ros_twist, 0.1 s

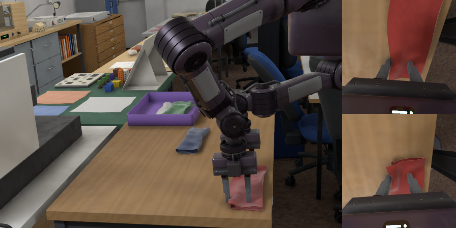R 281 7 14, -6 -2 -100, -98 -21 7, 42. L 246 182 14, -5 -1 -100, -97 -22 6, 43. Base. Camera -110 1341 618, 40 -87 -29, -91 -40 -7

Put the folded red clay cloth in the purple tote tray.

right_twist: {linear: {x: -0.010, y: -0.002, z: 0.001}, angular: {x: -0.04, y: 0.03, z: -0.01}}
right_gripper: {position: 0.038}
left_twist: {linear: {x: -0.010, y: -0.003, z: 0.006}, angular: {x: 0.02, y: 0.01, z: -0.03}}
left_gripper: {position: 0.039}
cmd_vel: {linear: {x: 0.000, y: 0.000}, angular: {z: 0.00}}
